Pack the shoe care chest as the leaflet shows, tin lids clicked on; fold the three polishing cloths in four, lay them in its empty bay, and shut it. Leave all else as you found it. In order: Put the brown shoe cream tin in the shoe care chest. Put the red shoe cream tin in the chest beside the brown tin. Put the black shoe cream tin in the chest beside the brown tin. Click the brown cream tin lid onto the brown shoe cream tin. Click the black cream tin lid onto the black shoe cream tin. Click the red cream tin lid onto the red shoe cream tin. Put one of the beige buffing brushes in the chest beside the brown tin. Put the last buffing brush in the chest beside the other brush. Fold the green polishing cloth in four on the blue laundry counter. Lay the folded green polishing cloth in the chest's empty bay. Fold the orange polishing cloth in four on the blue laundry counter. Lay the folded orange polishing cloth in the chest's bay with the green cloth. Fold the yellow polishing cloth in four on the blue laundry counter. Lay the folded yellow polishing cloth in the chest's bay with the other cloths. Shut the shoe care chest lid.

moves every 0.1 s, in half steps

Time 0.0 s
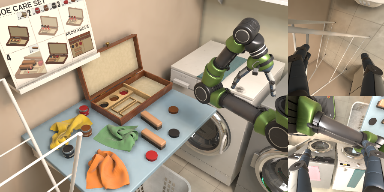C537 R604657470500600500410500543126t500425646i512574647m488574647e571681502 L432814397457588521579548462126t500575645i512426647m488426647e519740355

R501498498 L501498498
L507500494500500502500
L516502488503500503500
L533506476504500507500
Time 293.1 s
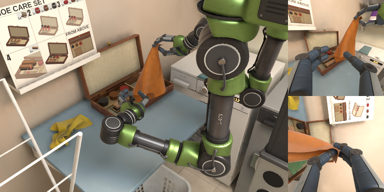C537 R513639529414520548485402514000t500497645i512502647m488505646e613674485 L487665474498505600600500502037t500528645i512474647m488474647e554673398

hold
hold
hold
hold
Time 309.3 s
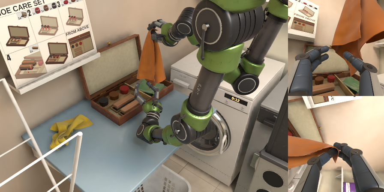C537 R507618525446513583495401513000t500498645i512503648m488505646e598654483 L497686519464450579591500542037t500528645i512474647m488474647e536655415

L491500496
L493498497
hold
hold
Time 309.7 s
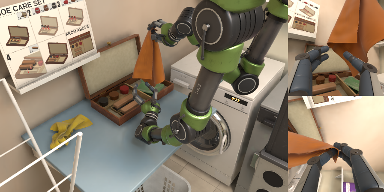C537 R507618525446513583495401513000t500498645i512503648m488505646e598654483 L495686518464450579591500542037t500528645i512474647m488474647e535654416

hold
hold
hold
hold
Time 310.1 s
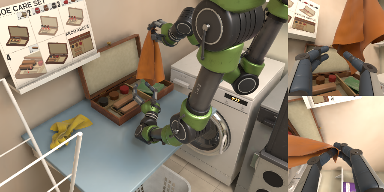C537 R507618525446513583495401513000t500498645i512503648m488505646e598654483 L495686518464450579591500542037t500528645i512474647m488474647e535654416

hold
hold
hold
hold
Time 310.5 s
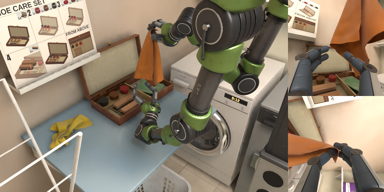C537 R507618525446513583495401513000t500498645i512503648m488505646e598654483 L495686518464450579591500542037t500528645i512474647m488474647e535654416

hold
hold
hold
hold
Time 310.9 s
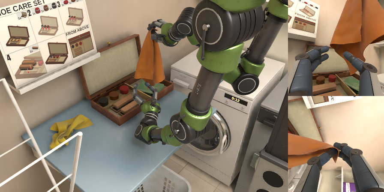C537 R507618525446513583495401513000t500498645i512503648m488505646e598654483 L495686518464450579591500542037t500528645i512474647m488474647e535654416

hold
hold
hold
hold
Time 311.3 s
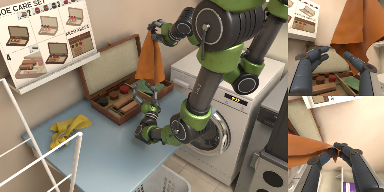C537 R507618525446513583495401513000t500498645i512503648m488505646e598654483 L495686518464450579591500542037t500528645i512474647m488474647e535654416

hold
hold
hold
hold
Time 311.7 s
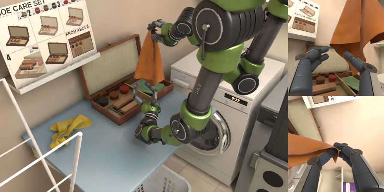C537 R507618525446513583495401513000t500498645i512503648m488505646e598654483 L495686518464450579591500542037t500528645i512474647m488474647e535654416

hold
hold
hold
hold
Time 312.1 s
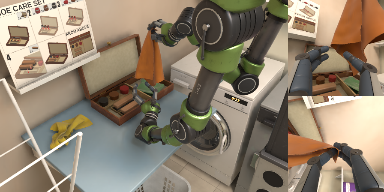C537 R507618525446513583495401513000t500498645i512503648m488505646e598654483 L495686518464450579591500542037t500528645i512474647m488474647e535654416

hold
hold
hold
hold
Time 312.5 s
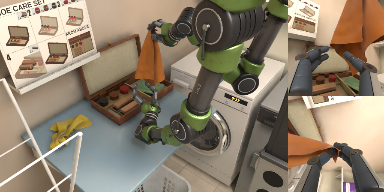C537 R507618525446513583495401513000t500498645i512503648m488505646e598654483 L495686518464450579591500542037t500528645i512474647m488474647e535654416

hold
hold
hold
L502494501
L503490503502500500500
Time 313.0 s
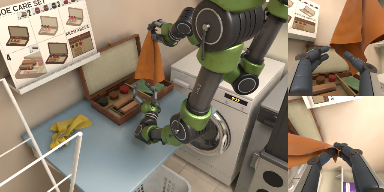C537 R507618525446513583495401513000t500498645i512503648m488505646e598654483 L495686519464450579591500542037t500528645i512474647m488474647e535654415

L506484507504500501500
L507480511
L508476508505500503500
L507472504505496503500
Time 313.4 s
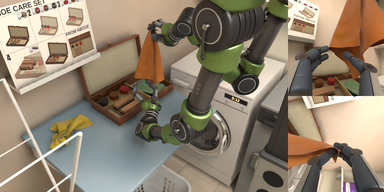C537 R507618525446513583495401513000t500498645i512503648m488505646e598654483 L496683520464448578591500542037t500528645i512474647m488474647e536655416

L506470499505494503500
L505470497504490501500
L505470495502488501500
L508472490502486501500
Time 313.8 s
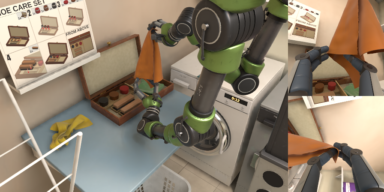C537 R507618525446513583495401513000t500498645i512503648m488505646e598654483 L496678520461446575589500546037t500528645i512474647m488474647e539655412

L508474490502484501500
L509478487502484501500
L508482490502486501500
L506486492500490502500
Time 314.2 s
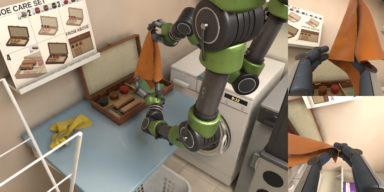C537 R507618525446513583495401513000t500498645i512503648m488505646e598654483 L497674518455445570584500554037t500528645i512474647m488474647e542656407

hold
L501494498500498500500
hold
hold
